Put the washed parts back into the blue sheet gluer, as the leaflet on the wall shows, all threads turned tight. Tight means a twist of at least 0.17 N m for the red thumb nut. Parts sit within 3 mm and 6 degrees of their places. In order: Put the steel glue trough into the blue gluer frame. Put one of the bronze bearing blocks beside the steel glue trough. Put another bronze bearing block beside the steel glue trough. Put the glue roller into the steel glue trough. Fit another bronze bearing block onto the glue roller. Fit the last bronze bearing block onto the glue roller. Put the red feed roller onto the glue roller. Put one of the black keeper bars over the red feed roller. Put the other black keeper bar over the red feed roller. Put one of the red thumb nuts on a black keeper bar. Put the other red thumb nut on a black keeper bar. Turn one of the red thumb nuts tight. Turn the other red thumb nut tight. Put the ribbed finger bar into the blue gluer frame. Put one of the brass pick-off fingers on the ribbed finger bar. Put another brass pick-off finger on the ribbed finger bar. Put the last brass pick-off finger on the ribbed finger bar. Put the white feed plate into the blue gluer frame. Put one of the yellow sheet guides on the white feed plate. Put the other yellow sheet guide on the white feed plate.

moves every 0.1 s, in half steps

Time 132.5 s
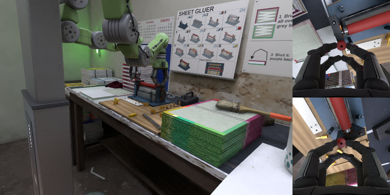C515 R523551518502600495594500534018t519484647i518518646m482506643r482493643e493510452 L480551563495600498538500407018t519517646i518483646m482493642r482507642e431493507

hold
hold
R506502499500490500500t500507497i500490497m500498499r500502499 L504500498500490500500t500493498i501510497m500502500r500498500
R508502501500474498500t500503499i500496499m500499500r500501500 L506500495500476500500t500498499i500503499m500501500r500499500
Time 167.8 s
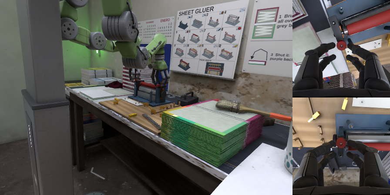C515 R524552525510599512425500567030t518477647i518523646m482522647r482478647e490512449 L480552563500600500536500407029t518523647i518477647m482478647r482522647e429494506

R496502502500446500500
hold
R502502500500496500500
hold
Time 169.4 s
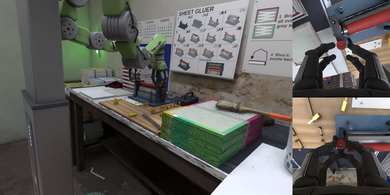C515 R524552524511599510434500575016t519484646i518516646m482505642r482495642e490512449 L480552562500600500536500407029t518523647i518477647m482478647r482522647e429494506

R510500499502538500500
R510500501500526500500
hold
hold
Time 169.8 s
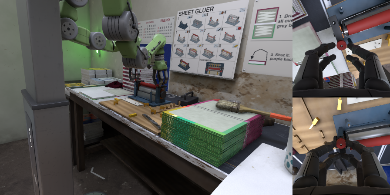C515 R525552524512599508446500584016t519484646i518516646m482505642r482495642e490512450 L480552562500600500536500407029t518523647i518477647m482478647r482522647e429494506

R504500500
R502502500500500500500 L502496500
hold
hold
hold
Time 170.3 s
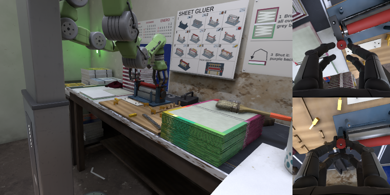C515 R525552524513599508446500584016t519484646i518516646m482505642r482495642e490512450 L480552562500600500536500407029t518523647i518477647m482478647r482522647e429494506

R504498500t500520490i501470485m500482490r500517490
R504494502t500509497i500487496m500492497r500508497
Rt500499500i500500501m500501500r500499500
Rt500499500i500501500m500502500r500498500
R504496500t500499499i500502499m500503499r500497499
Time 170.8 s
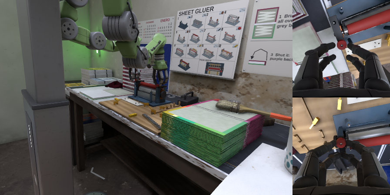C515 R525552524513599508446500584021t519481647i518518648m482507643r482493643e490512450 L480552563500600500536500407029t518523647i518477647m482478647r482522647e429494506

Rt500499500i500502499r500497500
R502502498500502500500t500496499i500504499m500505500r500495500
Rt500496500i500504500m500510503r500490503
R502502500500500500500t500497500i500503500m500511503r500489503
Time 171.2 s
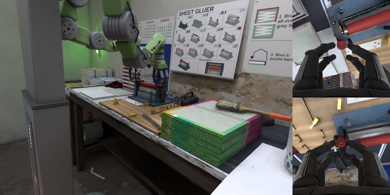C515 R525551524513599508447500585027t519478646i518521646m482512643r482488643e490512450 L480552563500600500536500407029t518523647i518477647m482478647r482522647e429494506

Rt500500501m500509503r500491503
Rm500506502r500494502
hold
R502502500500494500500r500498501
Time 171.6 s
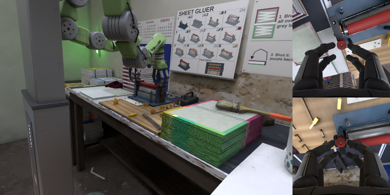C515 R525551524513599508446500584029t519478647i518523646m482521646r482479646e490512450 L480552563500600500536500407029t518523647i518477647m482478647r482522647e429494506

R500502502500470500500
R498502504500448500500
R500502502500458500500
hold
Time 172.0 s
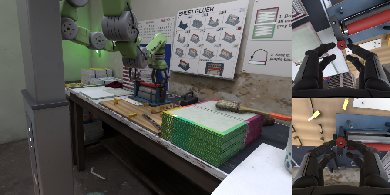C515 R524551525511599511427500568029t519478647i518523646m482522646r482478647e490512449 L480552563500600500536500407029t518523647i518477647m482478647r482522647e429494506

R502502500
hold
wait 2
R502504500
R502506500
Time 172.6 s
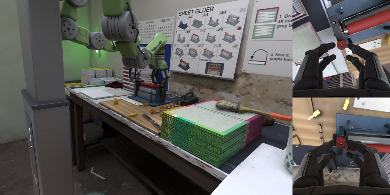C515 R524552525511599512426500567029t519478647i518523646m482522646r482478647e490512449 L480552563500600500536500407029t518523647i518477647m482478647r482522647e429494506

hold
hold
Rt500502499i500499500r500501500
Rt500506499i500495500m500496500r500505500
hold
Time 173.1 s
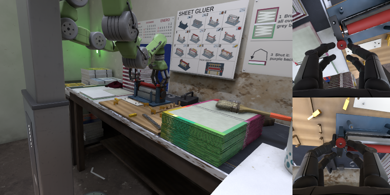C515 R524552525511599512426500567024t519480647i518520646m482520646r482480647e490512449 L480552563500600500536500407029t518523647i518477647m482478647r482522647e429494506

R504502498500502500500t500502500i500495500r500505500
Rt500499500i500499500m500496500r500505500
R502502500500504500500m500496500
R504502500500518500500
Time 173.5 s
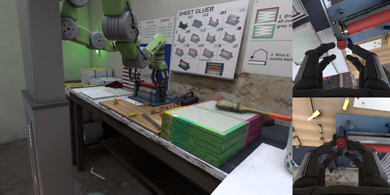C515 R524552525511599511428500569023t519480647i518519647m482516646r482485647e490512449 L480552563500600500536500407029t518523647i518477647m482478647r482522647e429494506

R506502497500532500500t500506498i500492497m500495498r500506497
R506502495500538502500t500516494i500479491m500483492r500518491
R505502493500538502500t500523490i500469484m500473485r500529484
R505500493500540500500t500524489i500468483m500475486r500525485
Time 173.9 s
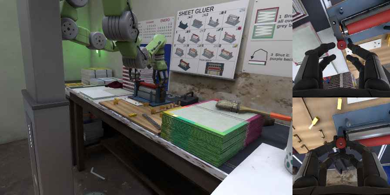C515 R525552524513599508449500586017t518483646i518517645m482507642r482496642e490512450 L480552563500600500536500407029t518523647i518477647m482478647r482522647e429494506

R504500496500538500500i500467483r500521488
R504498498500524500500
hold
R502500500
hold
Rt501518493i500475489m500484492r500516492
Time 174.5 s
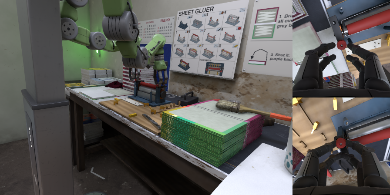C515 R525552524514599506461500592017t518483646i518516646m482507642r482496642e490512451 L480552563500600500536500407029t518523647i518477647m482478647r482522647e429494506

Rt500506498i500491497m500494498r500506498
Rt500499500i500501500m500501500r500499500
R502500498i500501500
R502500498500502500500t500499499i500502499m500501499r500498499
Rt500499500i500502500m500502500r500498500
R504500500t500497500i500503500m500503500r500497500
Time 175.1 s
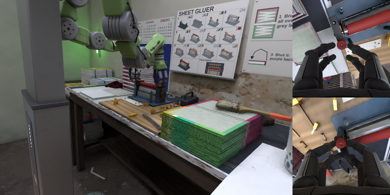C515 R525552524515599506462500592022t517480646i518519646m482509642r482493642e490512451 L480552563500600500536500407029t518523647i518477647m482478647r482522647e429494506

Rt500497500
Ri500501500m500506501r500494501
Rt501500500i500501501m500508503r500490503
Rt501500500m500509503r500489503
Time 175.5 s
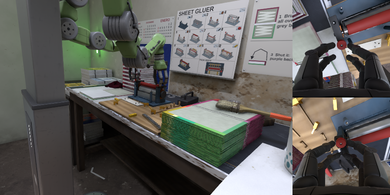C515 R525552524515599506462500592027t517478646i518521646m482514644r482488643e490512451 L480552563500600500536500407029t518523647i518477647m482478647r482522647e429494506

Ri500501501r500491503
R502504500i500501500m500505501r500494502e498504502 Le500504500
Rm500503501e500512504 Le500508502
R502504498e501518508 Le500514502
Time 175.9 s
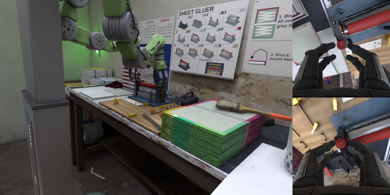C515 R525552524515599506462500592028t518478646i518522647m482521646r482479646e490513451 L480552563500600500536500407029t518523647i518477647m482478647r482522647e429494506

Rr500499500e501518508 Le500516502
R504502500r500499500e503516510 Le500514504
Re501510508 Le500510502
R502502500
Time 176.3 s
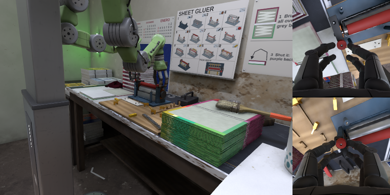C515 R525553523515599506462500592028t518478646i518522647m482522646r482478646e490516452 L480552563500600500536500407029t518523647i518477647m482478647r482522647e429497506

hold
hold
hold
R502500500
Re501504506 L504500500e500504502
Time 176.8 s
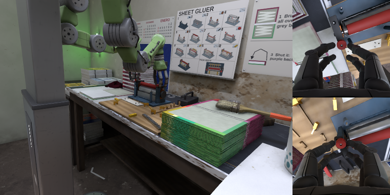C515 R525552524515599506462500592028t518478646i518522647m482522646r482478646e490516452 L480552563500600500536500407029t518523647i518477647m482478647r482522647e429497506

Re501510508 Le500510502
Re503512508 Le500514502
R504500500e503510508 L502500500e500510502
R504502500e501508506 L502502498e500508502
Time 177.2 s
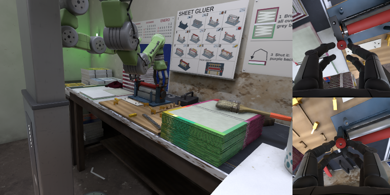C515 R525552524515599506462500592028t518478646i518522647m482522646r482478646e491519453 L480552563500600500536500407029t518523647i518477647m482478647r482522647e429499506

Re501506506 Le500506502
Re500504504 Le500506502
hold
Re500500504 Le500502502
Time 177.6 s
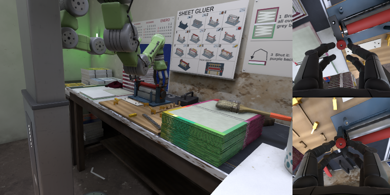C515 R525552524515599506462500592028t518478646i518522647m482522646r482478646e491520453 L480552562500600500536500407029t518523647i518477647m482478647r482522647e429500506

Re500500504 Le500500502
hold
hold
R504478496 L504480496500498500500t500499500i500501500m500501500r500499500
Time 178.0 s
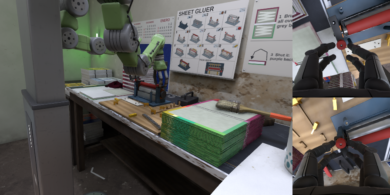C515 R525552524514599506462500592028t518478646i518522647m482522646r482478646e491520453 L480552562500600500536500407029t518523647i518477647m482478647r482522647e429500506

R505458489500502500500 L505464489e500498500
R512460462500510502500 L505468491
R520478431500516502500
R529492400498524502500 L504500498
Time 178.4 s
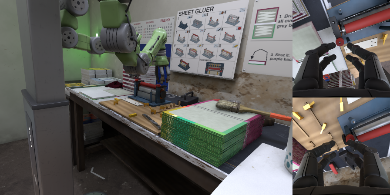C515 R528545514514599505469499595028t518478646i518522647m482522646r482478646e491518449 L480546561500600500537500407028t518522646i518478647m482479647r482521647e430500506

R535498379498530504500
R538500369498532504500
R537502367498532504500
R538502371496532502500
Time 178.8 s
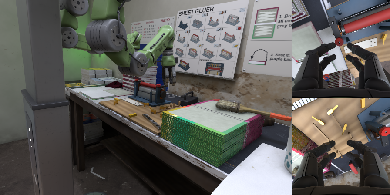C515 R535545488512599503490498600028t518478646i518522647m482522646r482478646e489518432 L481546561500600500537500407027t518522646i518478647m482479647r482521647e430500506

R540502373496532502500 L503502494500496500500
R549502378498532504500 L514502462500482502500
R558502385498534504500 L524504423500468502500
R577502411498534504500 L532514394502456500500
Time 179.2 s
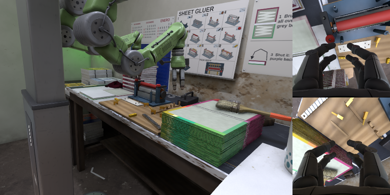C515 R544544464510599500513499599028t518478646i518522647m482522646r482478646e485516420 L483547551500600500551500414027t518522646i518478647m482479647r482521647e429501502

R593502435498532502500 L535528379500450500500
R611502447498532502500 L537536377500450500500
R619500444498534502500 L539538377498450500500
R605500432500536502500 L539538377498450500500
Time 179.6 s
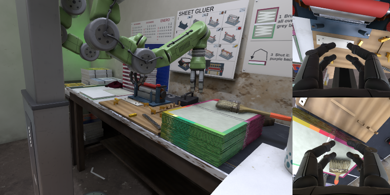C515 R565544452507600498536500593028t518478646i518522647m482522646r482478646e497514422 L490553525500600501578501437027t518522646i518478647m482479647r482521647e424509493

R581500414500534502500 L537536377498448500500
R558500393500534502500 L534534373498448500500
R541500377500534502500 L534534373498450500500
R527500368500534502500 L536534375498450500500
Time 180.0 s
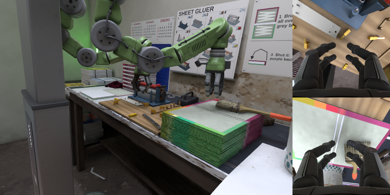C515 R576544430504600497557500582028t518478646i518522647m482522646r482478646e505512417 L497560500499600501595501468027t518522646i518478647m482479647r482521647e424516487

R519502367500534502500 L538536375500448498500
R511500368500534502500 L539536377500448498500
R503502369500534502500 L539536377498450500500
R493500368500534502500 L539536377498450500500
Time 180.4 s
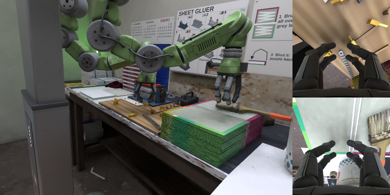C515 R577543403502600498575500566028t518478646i518522647m482522646r482478646e506511409 L503567474499600501600501504027t518522646i518478647m482479647r482521647e429521483

R483502367502534502500 L538536375498450498500
R473502370502534502500 L537532381498450498500
R467500371500534502500 L534532390498454498500
R466500379500534502500 L526534423498468498500
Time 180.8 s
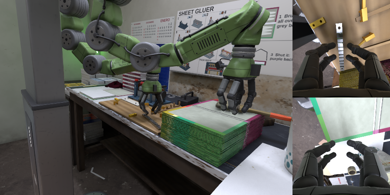C515 R570543376501600500589499546028t518478646i518522647m482522646r482478646e503510400 L510574451499600501593500536027t518522646i518478647m482479647r482521647e438524475

R472500390500530502500 L515536456498482498500
R481500418500522502500 L508524485
R488500447500514502500 L506510497
R495502476
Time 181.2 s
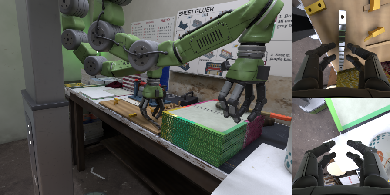C515 R566543361500600501594500533028t518478646i518522647m482522646r482478646e503508394 L511578448500600500591500540027t518522646i518478647m482479647r482521647e440525473

R501502492498502500500
hold
hold
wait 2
R504502502 L504502500
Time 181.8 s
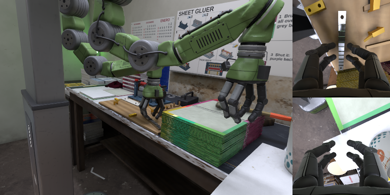C515 R566543360500600500595500533028t518478646i518522647m482522646r482478646e503509394 L511578448500600500592500540027t518522646i518478647m482479647r482521647e440525473

R504500502 L504504500
hold
R504500500
hold
hold
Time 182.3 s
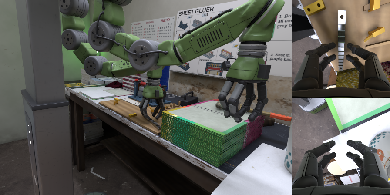C515 R566542360500600500595500533028t518478646i518522647m482522646r482478646e504508394 L511578448500600500592500540027t518522646i518478647m482479647r482521647e440525473

L504512500
L504522500500498502500
L504526500
L504522498
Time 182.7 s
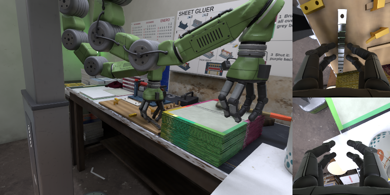C515 R566542360500600500595500533028t518478646i518522647m482522646r482478646e504508394 L511581448499600500591501541027t518522646i518478647m482479647r482521647e440525473

hold
L502506500
Lr500501500
hold
L502504500500500500500t500497500i500503500m500502500r500498500
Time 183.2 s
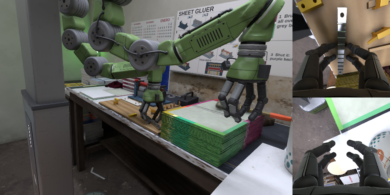C515 R566542360500600500595500533028t518478646i518522647m482522646r482478646e504508394 L511583447500600500591500541027t518522646i518478647m482479646r482521646e440526473

Lt500495500i500505500m500505500r500496500
hold
Lt500495500i500505500m500505500r500496500
Lt500495500i500505500m500505500r500496500
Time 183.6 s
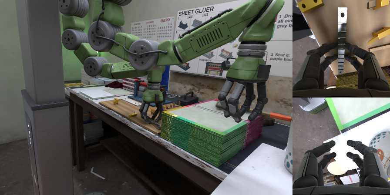C515 R566542360500600500595500533028t518478646i518522647m482522646r482478646e504508394 L511582447500600500591500541020t518516647i518480647m482483647r482517646e440526473

Lt500498500i500506500m500505500r500496500
Lt500501500m500501500r500496501
Li500507499r500501500
Lt500495499i500507498m500507498r500495498
